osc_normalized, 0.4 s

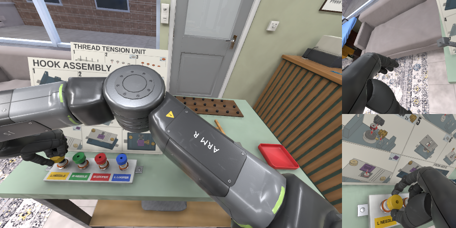R 468 123 68, 0 0 -100, 48 -88 0, 11, tips 11 28 124, 24 63 125, 7 45 63, -10 42 56, -22 42 51. L 418 369 313, 0 0 -100, -100 0 0, 96, tips 15 12 123, 21 -106 124, 4 -106 125, -13 -107 122, -28 -104 102. Base. Head -29 32. Camera 153 -40 415, 65 -41 -64, -48 -87 8

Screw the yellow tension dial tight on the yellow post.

[0.003, 0.003, -0.006, -0.004, -0.001, -0.001, 0.80, -0.087, -0.178, 0.063, 0.011, 0.157, 0.065, 0.000, 0.000, 0.000, 0.000, 0.000, 0.000, 0.000, 0.000, 0.000, 0.006, 0.004, -0.004, 0.000, 0.000, 0.000, -1.00, 0.000, 0.000, 0.000, 0.000, 0.000, 0.000, 0.000, 0.000, 0.000, 0.000, 0.000, 0.000, 0.000, 0.000, 0.000, 0.000, 0.000, 0.000, 0.000, 0.000]
